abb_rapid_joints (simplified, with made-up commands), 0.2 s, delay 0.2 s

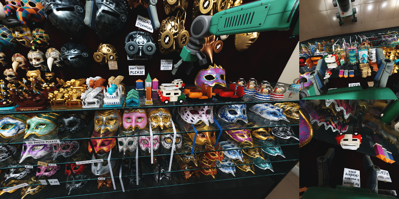R joints 142 25 42 69 -49 -63 19, 672 -286 1231, 48 9 -87, -13 99 3, 76. L joints 156 -8 54 50 -16 -109 48, 401 -10 1374, 0 0 -100, 0 100 0, 116. Torso joints 286. Base. Camera 135 -18 1324, 90 -15 -41, -17 -99 0
T_ROB_R: MoveAbsJ [141.9,24.8,41.7,69.0,-48.7,-63.1,19.1], v10, fine, tool0;
T_ROB_R: g_MoveTo 76.0;
T_ROB_L: MoveAbsJ [156.1,-7.6,53.9,50.2,-15.8,-108.7,47.6], v10, fine, tool0;
T_ROB_L: g_MoveTo 116.0;
Set_torso [285.8];
Set_base [0.0,0.0,0.0];

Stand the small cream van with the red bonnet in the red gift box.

T_ROB_R: MoveAbsJ [143.7,20.2,37.2,69.9,-49.9,-63.8,38.4], v100, fine, tool0;
T_ROB_R: g_MoveTo 72.9;
T_ROB_L: MoveAbsJ [156.2,-7.5,53.9,50.6,-15.8,-108.4,47.7], v10, fine, tool0;
Set_torso [287.2];
Set_base [-0.2,0.0,0.0];
